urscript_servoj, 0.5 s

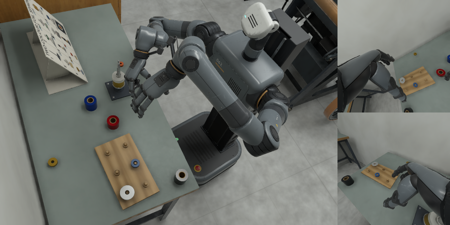R joints 15 58 4 144 75 -83 62, 453 -150 1011, -11 52 -85, 99 12 -6, 50, tips 17 1 124, 28 91 125, 6 44 75, -13 40 66. L joints 110 49 -54 79 -101 103 -129, 534 12 1235, 0 0 -100, -100 0 0, 96, tips 17 13 122, 29 -106 123, 6 -107 125, -18 -107 121. Torso joints 554. Base. Camera 870 414 2058, -38 -35 -86, -82 55 14
servoj([0.2682, 1.0196, 0.0767, 2.5108, 1.3157, -1.4465, 1.0875]) # right
rq_move(123) # right
set_thumb([0.017, 0.001, 0.124]) # right
set_index([0.028, 0.091, 0.125]) # right
set_middle([0.006, 0.044, 0.075]) # right
set_ring([-0.013, 0.040, 0.066]) # right
servoj([1.9221, 0.8574, -0.9404, 1.3722, -1.7560, 1.7955, -2.2438]) # left
rq_move(0) # left
set_thumb([0.017, 0.013, 0.122]) # left
set_index([0.029, -0.106, 0.123]) # left
set_middle([0.006, -0.107, 0.125]) # left
set_ring([-0.018, -0.107, 0.121]) # left
set_torso([0.554])
set_base([0.000, 0.000, 0.0000])

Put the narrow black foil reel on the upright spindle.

servoj([0.3490, 0.5057, 0.0073, 2.5174, 0.9700, -1.8267, 0.9716]) # right
rq_move(124) # right
set_thumb([0.017, 0.002, 0.124]) # right
set_middle([0.006, 0.043, 0.075]) # right
set_ring([-0.013, 0.040, 0.067]) # right
servoj([1.9222, 0.8572, -0.9403, 1.3752, -1.7558, 1.7959, -2.2409]) # left
